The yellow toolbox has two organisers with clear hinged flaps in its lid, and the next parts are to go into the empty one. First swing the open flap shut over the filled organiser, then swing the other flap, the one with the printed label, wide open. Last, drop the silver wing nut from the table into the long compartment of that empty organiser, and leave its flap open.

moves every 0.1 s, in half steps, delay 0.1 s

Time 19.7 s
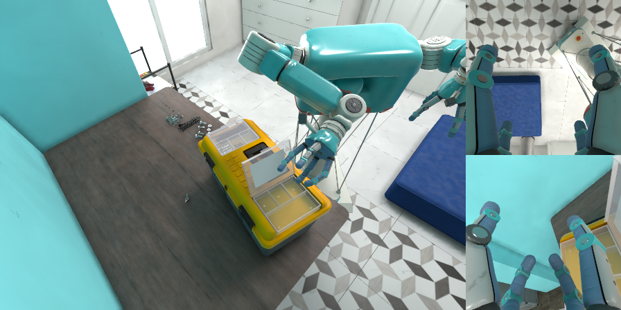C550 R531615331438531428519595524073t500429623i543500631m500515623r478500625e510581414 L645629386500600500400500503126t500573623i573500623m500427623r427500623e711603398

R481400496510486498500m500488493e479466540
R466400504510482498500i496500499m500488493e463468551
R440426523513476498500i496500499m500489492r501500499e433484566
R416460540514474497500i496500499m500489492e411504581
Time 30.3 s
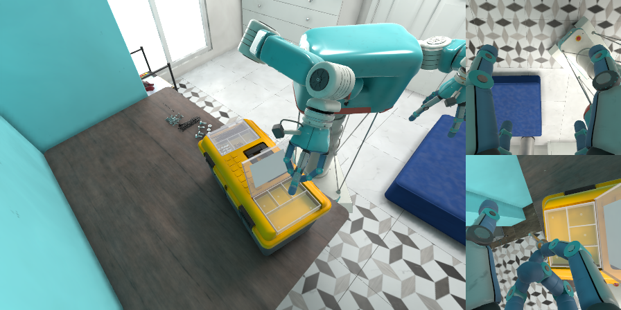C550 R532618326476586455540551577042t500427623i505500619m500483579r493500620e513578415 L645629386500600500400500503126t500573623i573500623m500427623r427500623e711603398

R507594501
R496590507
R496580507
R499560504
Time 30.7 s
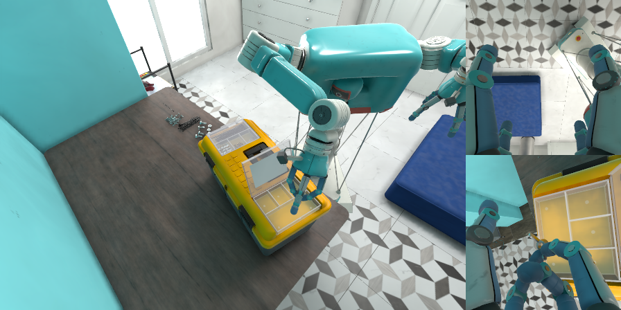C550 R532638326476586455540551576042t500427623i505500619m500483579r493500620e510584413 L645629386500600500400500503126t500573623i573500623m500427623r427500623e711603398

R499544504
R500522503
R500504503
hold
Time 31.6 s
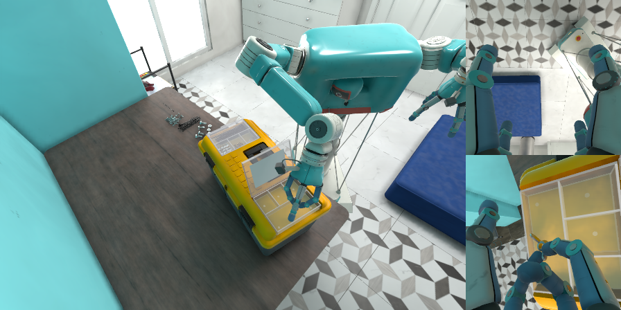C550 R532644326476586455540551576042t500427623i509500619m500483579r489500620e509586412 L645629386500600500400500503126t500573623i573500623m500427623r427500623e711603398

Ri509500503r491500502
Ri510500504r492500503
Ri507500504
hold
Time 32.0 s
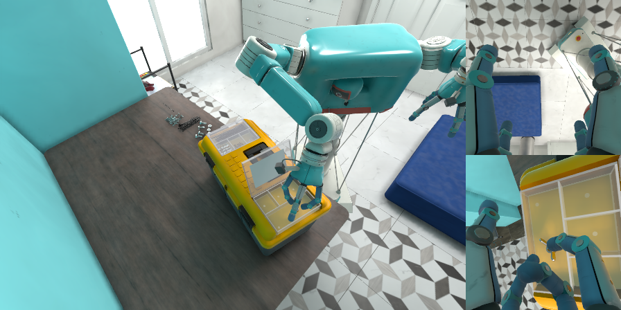C550 R532644326476586455540551576042t500427623i518500622m500483579r481500622e509586412 L645629386500600500400500503126t500573623i573500623m500427623r427500623e711603398

hold
R503482503r500500501
R507466504
R516444507
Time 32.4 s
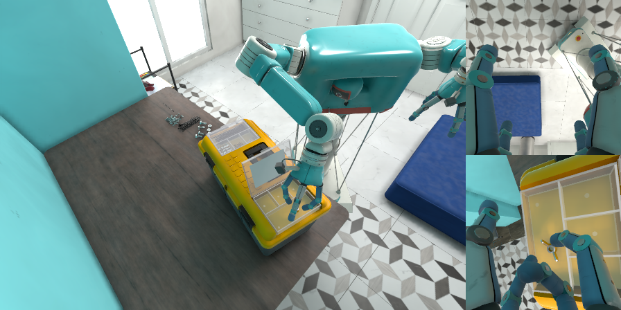C550 R533641327476586455540551576042t500427623i520500623m500483579r480500623e509585412 L645629386500600500400500503126t500573623i573500623m500427623r427500623e711603398

R526430508e521470506
R544424511
R559426516
R564434519
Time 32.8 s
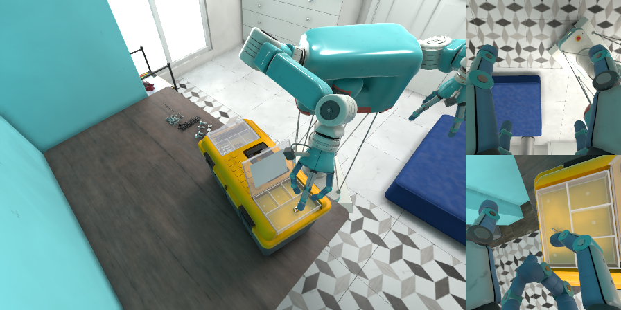C550 R541627329477586455540551576042t500427623i520500623m500483579r480500623e515578413 L645629386500600500400500503126t500573623i573500623m500427623r427500623e711603398

R560442518
R547456514
R531468510
R516482507
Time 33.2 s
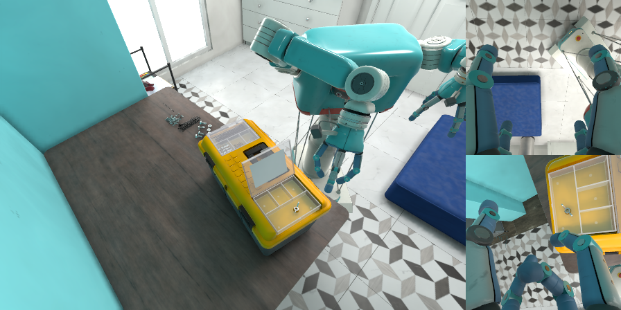C550 R551618331476586455540551577042t500427623i520500623m500483579r480500623e522574414 L645629386500600500400500503126t500573623i573500623m500427623r427500623e711603398

hold
hold
hold
hold
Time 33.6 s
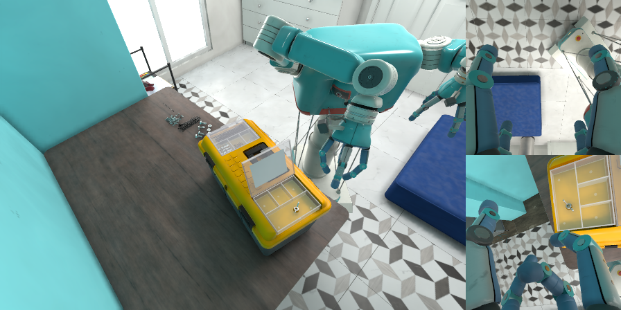C550 R552617332477586455540551577042t500427623i520500623m500483579r480500623e522574414 L645629386500600500400500503126t500573623i573500623m500427623r427500623e711603398

hold
hold
hold
hold
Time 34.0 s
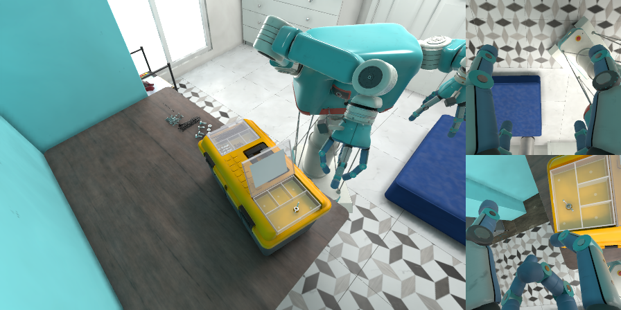C550 R552617332477586455540551577042t500427623i520500623m500483579r480500623e522574414 L645629386500600500400500503126t500573623i573500623m500427623r427500623e711603398

hold
hold
hold
hold
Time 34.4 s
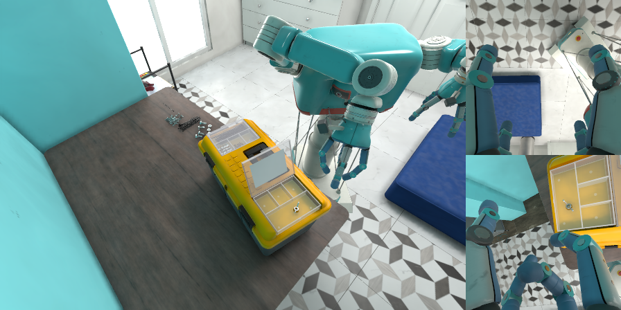C550 R552617332477586455540551577042t500427623i520500623m500483579r480500623e522574414 L645629386500600500400500503126t500573623i573500623m500427623r427500623e711603398

done
